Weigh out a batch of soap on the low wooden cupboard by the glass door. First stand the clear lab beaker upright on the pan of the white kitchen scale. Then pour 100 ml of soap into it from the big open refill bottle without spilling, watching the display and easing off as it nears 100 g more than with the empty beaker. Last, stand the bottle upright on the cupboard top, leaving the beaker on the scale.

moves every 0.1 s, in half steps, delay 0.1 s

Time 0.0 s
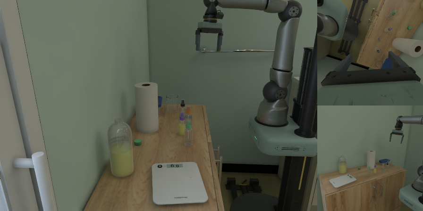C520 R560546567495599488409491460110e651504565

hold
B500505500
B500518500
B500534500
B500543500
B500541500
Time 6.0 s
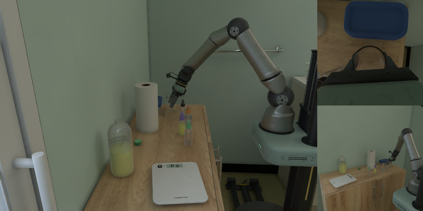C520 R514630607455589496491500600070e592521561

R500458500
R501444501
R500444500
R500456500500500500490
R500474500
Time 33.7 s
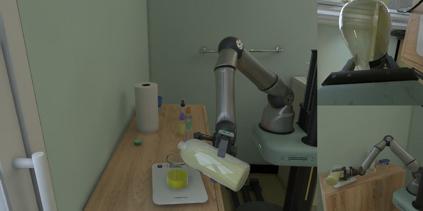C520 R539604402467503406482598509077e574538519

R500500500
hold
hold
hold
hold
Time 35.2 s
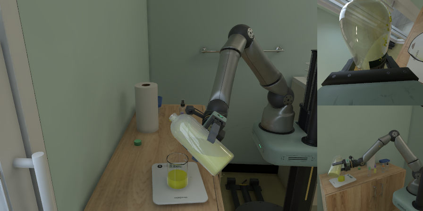C520 R530593408464515408457585530077e584526523

R417462551522500526500
R414472554521500528500
R414482554521502528500
R414492554521502528500
R413502556522502526500
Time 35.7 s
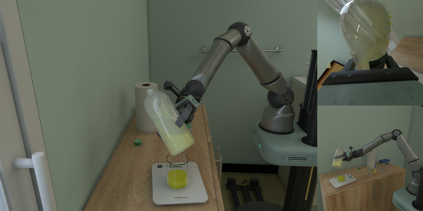C520 R504583424457526413436559549076e585524532

R410512556524502527500
R413520553522502529500
R414530554521500528500
R417540554522500526500
R418548553522502526500
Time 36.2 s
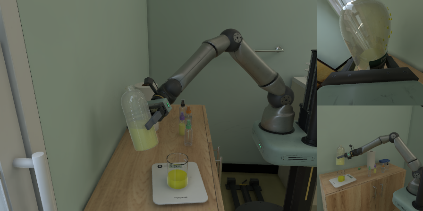C520 R479590440449532420425528560076e577531534

R425558545519502526500
R434568542519502523500
R453578530513502515500
R475582515506500508500
R490576505502500504500
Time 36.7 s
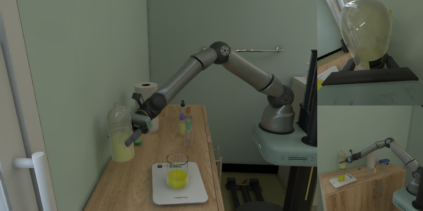C520 R462609451441534427423502563076e566544534

R499558501
R503538500
R501524501
R501510501
hold
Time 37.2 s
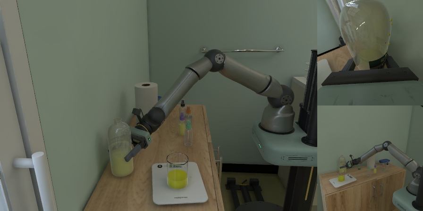C520 R461622451441534427422500563076e561552533

hold
R501502499501500499534
hold
hold
hold
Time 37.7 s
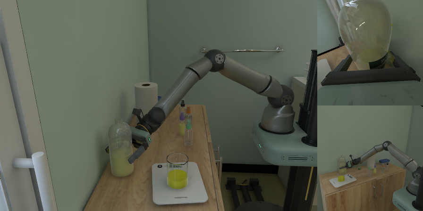C520 R461622451441534427422500563110e561552533

R507496510
R519488526
R534474543
R546462556
R549454562e549432529
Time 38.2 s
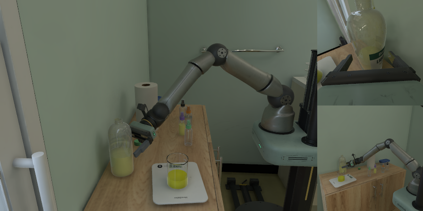C520 R467618458441534427423500563110e564546536

R546452556e549438526
R538458544
R525468534
R515482519
hold
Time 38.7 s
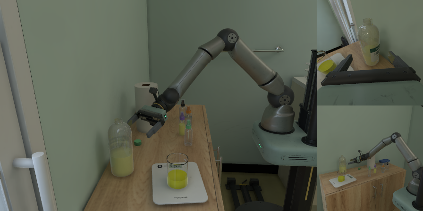C520 R477607471441534427423500563110e576531544

hold
hold
hold
hold
hold
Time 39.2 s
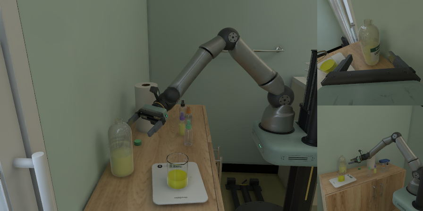C520 R477606471441534427422500563110e577531544

hold
hold
hold
hold
hold
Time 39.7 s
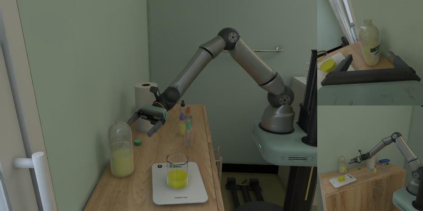C520 R477606471441534427422500563110e577531544

hold
hold
hold
hold
hold
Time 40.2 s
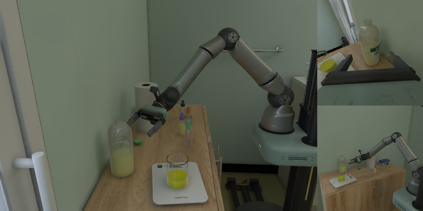C520 R477606471441534427422500563110e577531544

done
